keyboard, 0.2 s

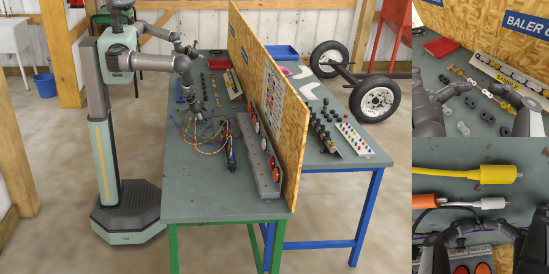R -5 1053 2072, 47 88 11, -8 -8 99, 11, tips 0 -17 129, 23 101 131, 0 12 131, -23 99 132. L -13 830 2643, 70 47 54, 61 -1 -79, 25, tips 0 23 129, 23 -102 129, 0 -20 131, -23 -103 129. Base. Camera 1057, 0 49 87, 100 0 0

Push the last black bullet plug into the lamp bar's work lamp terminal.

R> x11 thumb 0 2 -2 index 0 -1 1 middle 0 -3 -4
